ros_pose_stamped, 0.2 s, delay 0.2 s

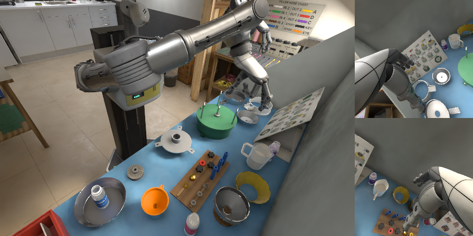R 594 109 1157, 0 0 -100, 100 0 0, 104, tips 9 -10 133, 26 112 135, 7 113 135, -11 43 72. L 385 555 1196, 0 0 -100, -100 0 0, 104, tips 9 10 133, 25 -112 135, 7 -113 135, -11 -113 131. Base. Camera 765 -420 1464, -52 56 -65, 69 72 7
right_pose: {position: {x: 0.5939, y: 0.1088, z: 1.1568}, orientation: {x: -0.707, y: -0.707, z: 0.002, w: 0.001}}
right_gripper: {position: 0.1037}
right_thumb: {thumb_x: 0.0088, thumb_y: -0.0100, thumb_z: 0.1330}
right_index: {index_x: 0.0258, index_y: 0.1122, index_z: 0.1350}
right_middle: {middle_x: 0.0065, middle_y: 0.1127, middle_z: 0.1354}
right_ring: {ring_x: -0.0113, ring_y: 0.0433, ring_z: 0.0718}
left_pose: {position: {x: 0.3853, y: 0.5546, z: 1.1964}, orientation: {x: 0.707, y: -0.707, z: 0.000, w: 0.002}}
left_gripper: {position: 0.1037}
left_thumb: {thumb_x: 0.0088, thumb_y: 0.0099, thumb_z: 0.1331}
left_index: {index_x: 0.0249, index_y: -0.1124, index_z: 0.1349}
left_middle: {middle_x: 0.0065, middle_y: -0.1126, middle_z: 0.1353}
left_ring: {ring_x: -0.0113, ring_y: -0.1133, ring_z: 0.1313}
base: {forward: 0.0000, left: 0.0000, turn_left: 0.000}

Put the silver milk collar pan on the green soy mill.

right_pose: {position: {x: 0.5930, y: 0.1088, z: 1.1573}, orientation: {x: -0.707, y: -0.707, z: 0.001, w: 0.000}}
right_thumb: {thumb_x: 0.0088, thumb_y: -0.0099, thumb_z: 0.1331}
right_index: {index_x: 0.0259, index_y: 0.1122, index_z: 0.1349}
right_ring: {ring_x: -0.0118, ring_y: 0.0428, ring_z: 0.0720}
left_pose: {position: {x: 0.3845, y: 0.5546, z: 1.1967}, orientation: {x: 0.707, y: -0.707, z: 0.000, w: 0.001}}
base: {forward: -0.0413, left: 0.1030, turn_left: 0.195}
